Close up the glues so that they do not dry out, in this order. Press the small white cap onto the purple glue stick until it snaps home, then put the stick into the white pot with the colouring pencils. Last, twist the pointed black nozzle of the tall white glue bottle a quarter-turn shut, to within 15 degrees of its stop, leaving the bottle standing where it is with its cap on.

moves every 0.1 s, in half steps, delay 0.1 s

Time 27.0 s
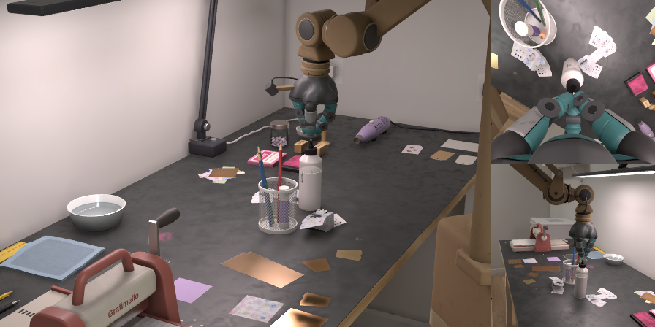C519 R537621674492599509521493598004t500490618i510506620m486508617e604516597

R516458479530500527500t500494501i508505502m495503502
R519464478530500527500t500496501i504502500m495503502
R519464478529500524500t500495501i506504499m494503502
R519464478529500524500t500492500i507504498m491505501
R518464480528500526500t500489500i510506498m490506500
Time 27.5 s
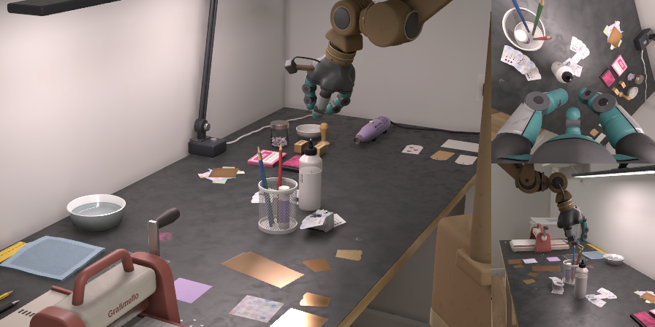C519 R541611669472591532524474594023t500479620i517510621m478513619e615508584

R518466480529500524500t500488500i512507500m489506500
R517470481526500520500t500488500i512507500m489507500
R511476485519500517500t500488500i512507500m488507500
R509484491512500512500t500488500i511507500m489507500
R504492495508500506500t500488500i511507500m489507500
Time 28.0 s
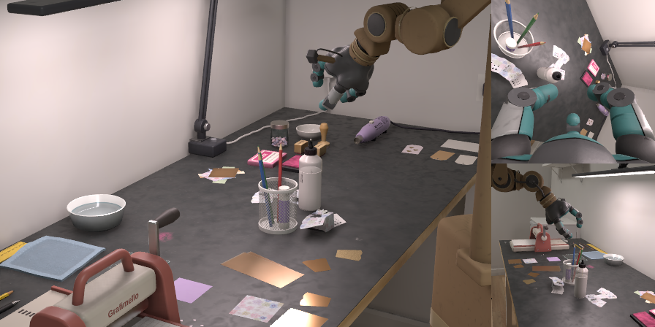C519 R546602664455573552531459586059t500461620i532519619m462522620e626504571

Rt500489500i511507500m489506500
R500500500500500500500t500489500i511507500m489506500
Rt500488500i511507500m489506500
Rt500488500i511507500m489506500
R500498500t500488500i511506500m489506500
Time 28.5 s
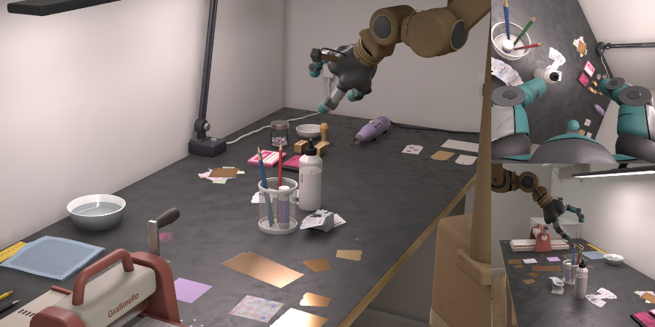C519 R546601664454571553532457585094t500444620i548528620m447531620e627504571

Rt500488500i511506500m489506500
Rt500488500i511506500m489506500
Rt500489499i511506499m492505499
Rt500489499i511506499
Rt500492500
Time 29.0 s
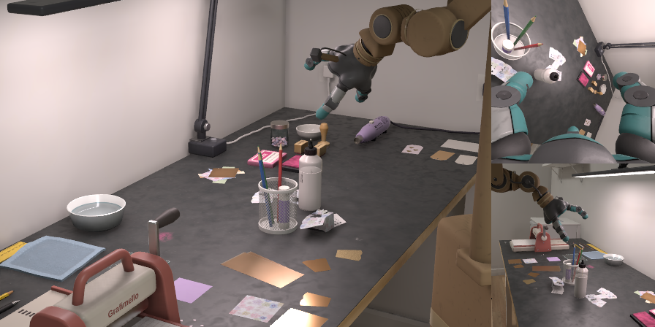C519 R546601664454571553532457585131t500426620i564537620m430541619e627504571

hold
hold
hold
hold
hold
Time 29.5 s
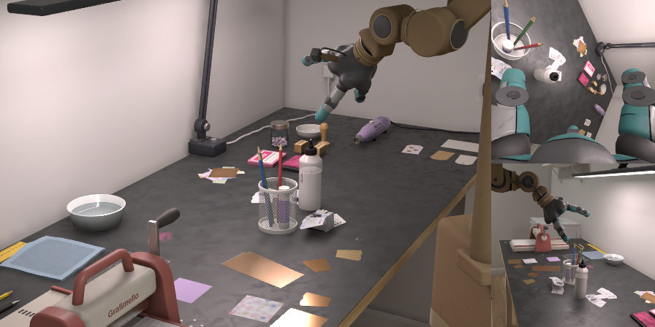C519 R546601664454571553532457585133t500419620i570540619m433539621e627504571

hold
hold
hold
hold
hold
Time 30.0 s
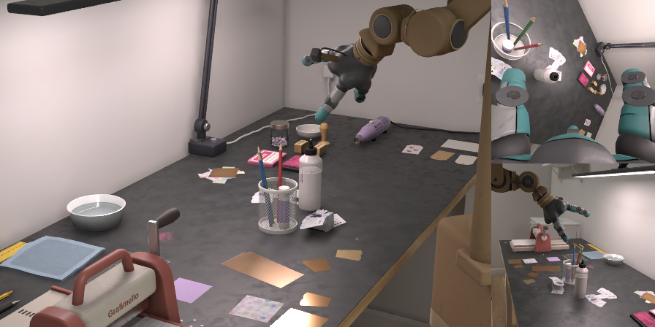C519 R546601664454571553532457585133t500420620i570540619m433539621e627504571

done
